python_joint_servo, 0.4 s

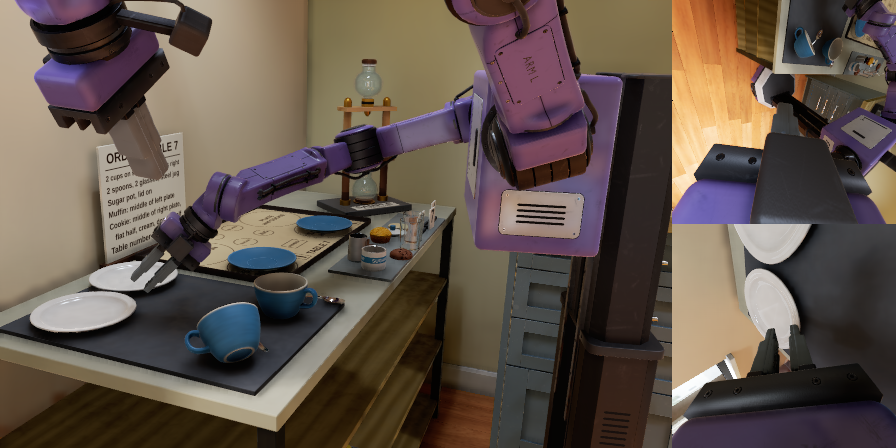R joints 72 7 92 64 -126 -58 -19, 687 57 79, 67 22 -71, -67 -22 -71, 19. L joints 161 46 -5 66 32 -124 10, 458 481 368, -7 -53 -85, -22 -82 53, 0. Torso joints 738. Base. Camera 201 1000 464, 15 -95 -26, -99 -16 2
right.servo_j([1.254, 0.124, 1.601, 1.113, -2.204, -1.017, -0.340])
right.gripper.move(0.019)
left.servo_j([2.804, 0.803, -0.087, 1.153, 0.550, -2.167, 0.178])
left.gripper.move(0.000)
torso.move(0.738)
base.move(0.000, 0.000, 0.000)

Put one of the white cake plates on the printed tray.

right.servo_j([1.202, 0.042, 1.565, 0.940, -2.260, -0.884, -0.391])
left.servo_j([2.806, 0.802, -0.087, 1.153, 0.552, -2.169, 0.180])
torso.move(0.737)
